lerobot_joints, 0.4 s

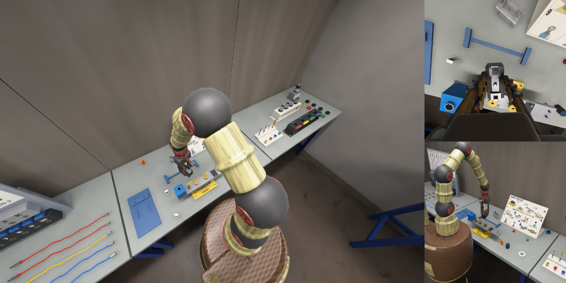R joints -6 7 39 105 0 29 -13, 490 53 999, 1 0 -100, 33 -94 0, 39. Torso joints 337. Base. Camera 42 150 1822, 52 -35 -78, -55 -84 0
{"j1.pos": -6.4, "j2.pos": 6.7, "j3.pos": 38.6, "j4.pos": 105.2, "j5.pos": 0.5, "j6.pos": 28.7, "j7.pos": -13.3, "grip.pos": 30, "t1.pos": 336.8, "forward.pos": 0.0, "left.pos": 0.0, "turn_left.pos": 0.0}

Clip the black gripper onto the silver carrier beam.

{"j1.pos": 7.7, "j2.pos": -2.3, "j3.pos": 39.2, "j4.pos": 114.5, "j5.pos": -0.3, "j6.pos": 28.1, "j7.pos": -12.3, "grip.pos": 20, "t1.pos": 336.8, "forward.pos": 0.0, "left.pos": 0.0, "turn_left.pos": 0.0}
